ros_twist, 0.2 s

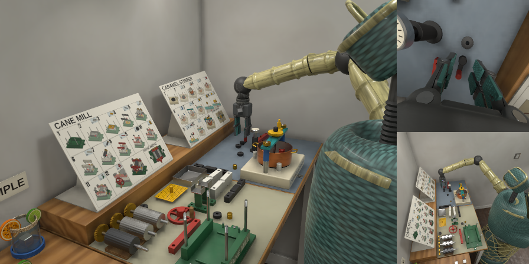R 891 -306 67, 0 0 -100, 92 40 0, 38. Base. Camera -284 712 632, 79 -51 -34, -55 -83 -3

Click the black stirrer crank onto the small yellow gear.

twist: {linear: {x: -0.003, y: 0.001, z: -0.074}, angular: {x: 0.00, y: 0.00, z: 0.00}}
gripper: {position: 0.038}
cmd_vel: {linear: {x: 0.000, y: 0.000}, angular: {z: 0.00}}
